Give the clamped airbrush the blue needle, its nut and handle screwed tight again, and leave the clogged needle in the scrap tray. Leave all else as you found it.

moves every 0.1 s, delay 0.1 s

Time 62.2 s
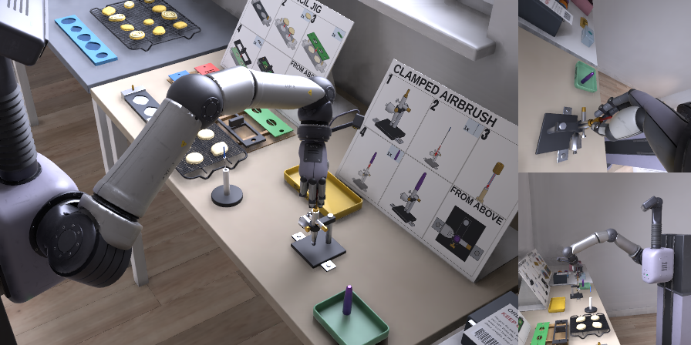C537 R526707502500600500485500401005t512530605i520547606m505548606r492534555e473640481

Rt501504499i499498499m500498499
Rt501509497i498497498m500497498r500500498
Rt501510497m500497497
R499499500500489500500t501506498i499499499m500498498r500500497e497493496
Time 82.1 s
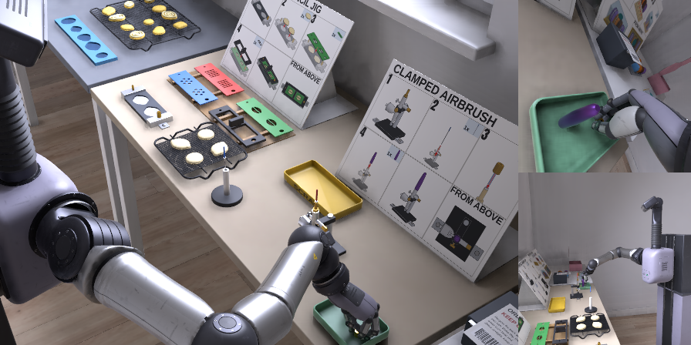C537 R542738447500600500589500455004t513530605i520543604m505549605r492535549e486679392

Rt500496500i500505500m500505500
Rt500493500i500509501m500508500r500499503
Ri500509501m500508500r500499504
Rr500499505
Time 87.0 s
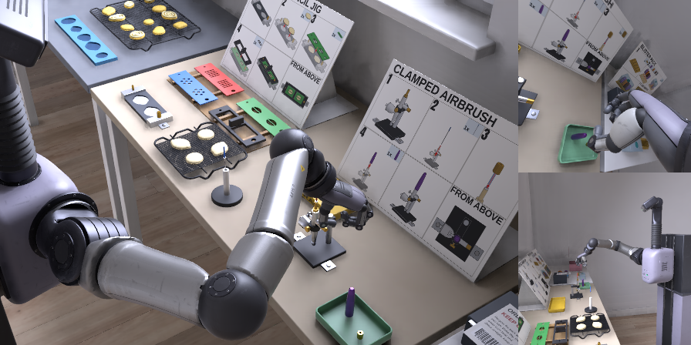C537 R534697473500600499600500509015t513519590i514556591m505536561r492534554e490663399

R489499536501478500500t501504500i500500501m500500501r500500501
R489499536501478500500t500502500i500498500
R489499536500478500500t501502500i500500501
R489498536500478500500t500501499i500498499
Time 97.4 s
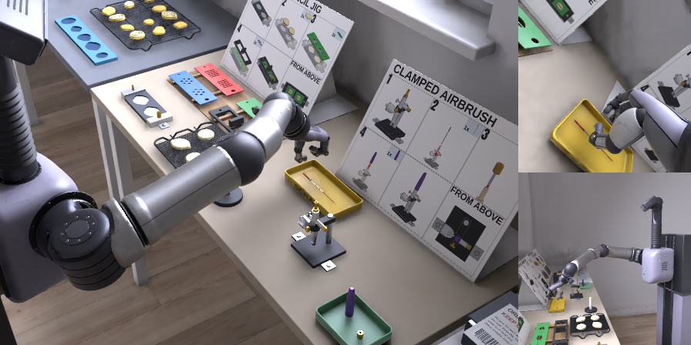C537 R527722563500600500585500553011t515523591i514556592m506536562r492534556e489662477

R487443496500489500500e503476483
R481455494500483500500
R478468493500480500500
R476480492500478500500
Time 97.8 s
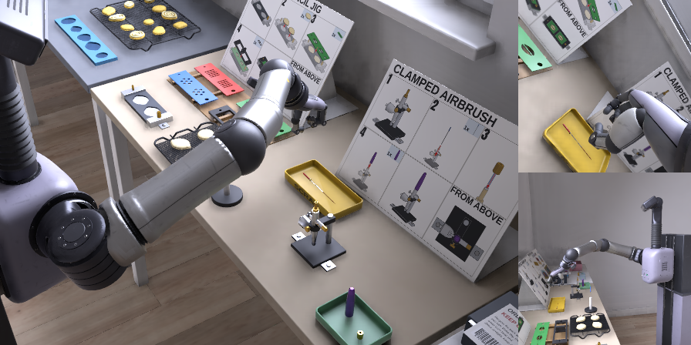C537 R523704561500600500576499565011t515523591i514556592m506536562r492534556e490654470

R475488492500478500500
R475493493500478500500
R475496493500478500500
R475497493500477500500
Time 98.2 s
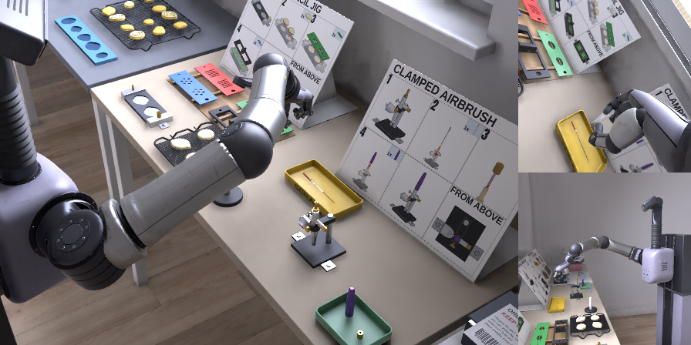C537 R515700559501600501557499582011t515523591i514556592m506536562r492534556e493652463

R475498492500477501500e509506484
R475499492499477500500e508508486
R475499492499478500500
R475499493500478500500
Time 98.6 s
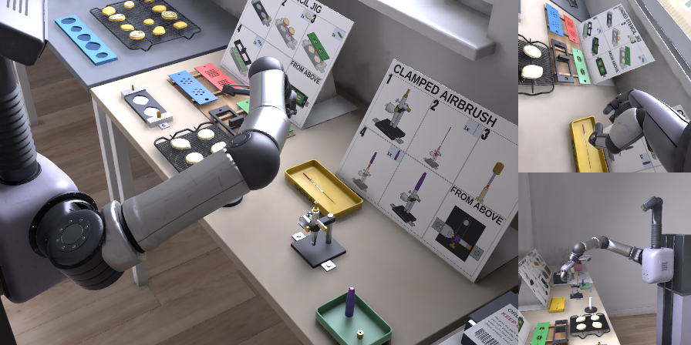C537 R507700556501600500532500595011t515523591i514556592m506536562r492534556e496654458

R476499493500478501500
R475499493500477501500
R475499492500477500500
R475499492500477500500
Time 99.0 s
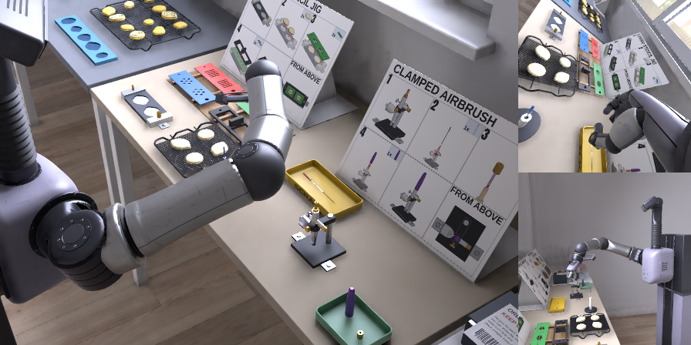C537 R499700553500600500506500600011t515523591i514556592m506536562r492534556e497656455

R475499493500478500500
R476499493500478500500e504511499
R475499493500478500500
R475499493500477500500
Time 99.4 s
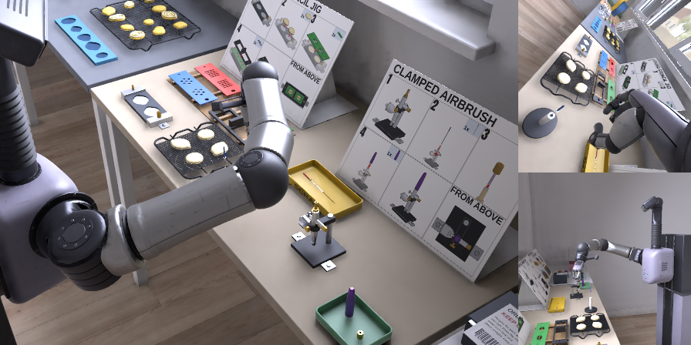C537 R491700551500600501479499598011t515523591i514556592m506536562r492534556e499659454

R476499493500478500500
R476503493499479500500
R478507494499481500500
R484513495499486500500
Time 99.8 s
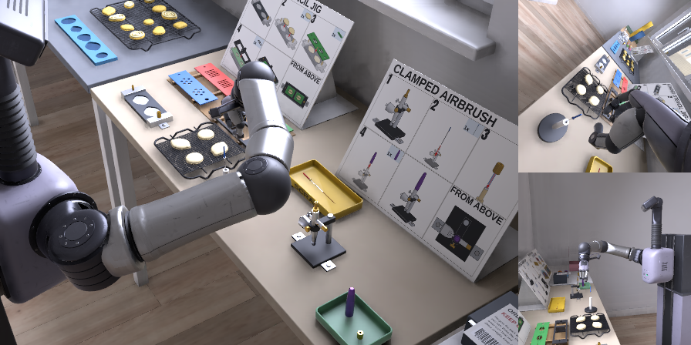C537 R483700548501600500455500589011t515523591i514556592m506536562r492534556e499662455

R491517498
R496513499
R499507500
R499502500
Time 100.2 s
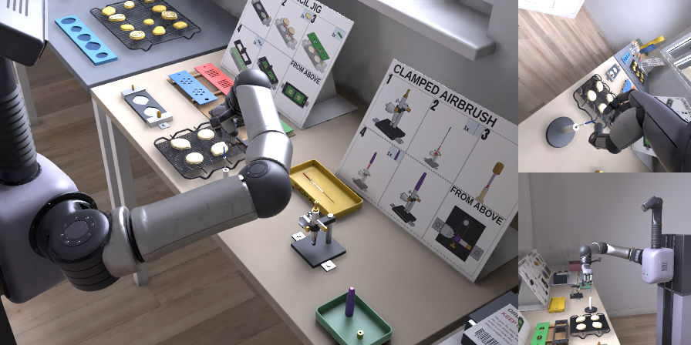C537 R480705547500600500447500585011t515523591i514556592m506536562r492534556e499664455

hold
hold
R499506500t500503500i501496500
R499513500t500502499i501497499m500500499r500500499e502509499
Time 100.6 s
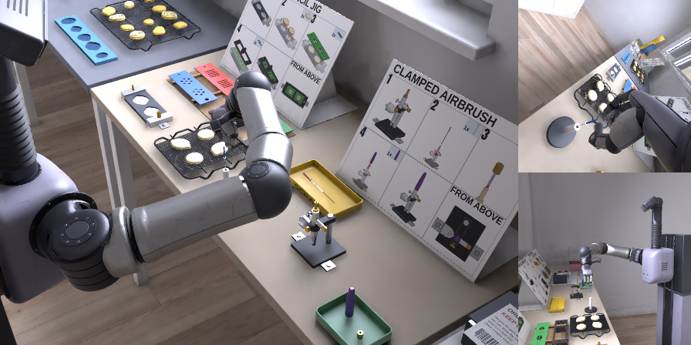C537 R480706547500600500447500585010t515523591i514555592m506536562r492534556e500664455

R499517500t500503500i500497500m500501500r501500500
R498516500t500501499i500498499r500500499
R499511500t500501500i500499500m500500501r500500501
Rt500500499i500498499m499500500r499500500
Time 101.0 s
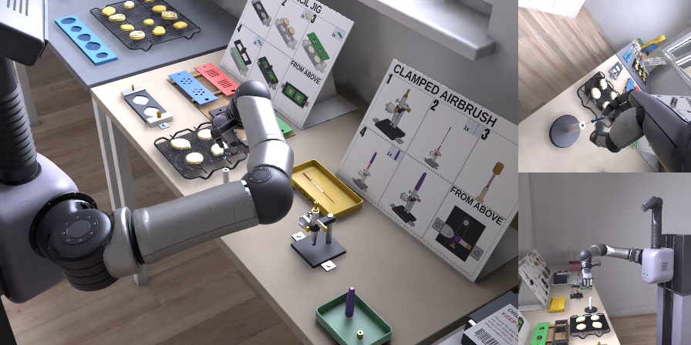C537 R480711547500600500447500585006t515526590i515552591m506537562r492534555e500667455

Rt500501500i500500501
Ri500498500m500500499r500500499
Rt500502501i500498501m500500501r501500500
Rt500504500i501495500m500500501
Rt500504500i501495500r500500501
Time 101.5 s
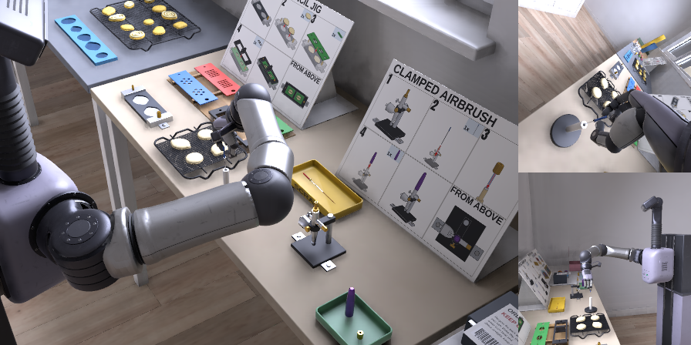C537 R480712547500600500447500585003t515528591i515550592m505536562r492534555e500667455

Rt500504500i501495500
Rt500503500i500495500
Rt500503500i500496500
Rt500501500i500499500
